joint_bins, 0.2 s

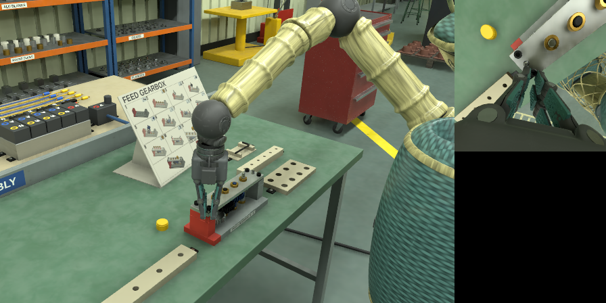R joints 134 -6 67 98 -45 -64 139, 522 299 931, 0 -1 -100, -82 -57 0, 12. Torso joints 455. Base. Camera -40 1022 1527, 52 -73 -44, -80 -60 4

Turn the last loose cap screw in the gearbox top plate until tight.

128 127 128 127 129 127 129 0 128 128 128 128
